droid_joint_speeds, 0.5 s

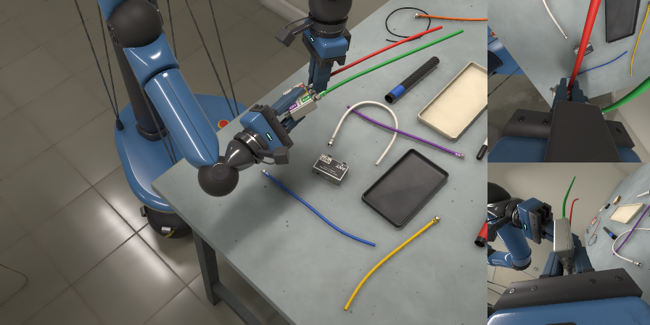R joints 20 29 40 94 -104 119, 572 -161 222, 14 98 15, 66 2 -75, 24. L joints -31 37 73 5 -102 86, 573 -105 220, 7 -14 -99, 80 -58 14, 11. Torso joints 775. Base. Camera 876 -720 932, -35 44 -83, 79 61 -1

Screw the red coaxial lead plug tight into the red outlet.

[0.00, -0.01, 0.03, 0.00, 0.00, 0.01, 0.99, 0.07, -0.49, 0.63, 0.18, 0.59, -0.49, 1.00, 0.000, 0.000, 0.000, 0.000]
